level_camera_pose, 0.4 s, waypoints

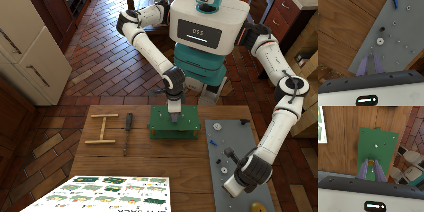R 50 690 406, 5 100 0, 2 0 100, 23. L 257 766 122, 0 100 0, 79 0 61, 19. Base. Camera 812, -3 83 56, 100 3 0
R512673351505600500502500600023 L564691280500600500579500561019 B500500500

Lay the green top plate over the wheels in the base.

R512675352505600500502500600000 L564691281
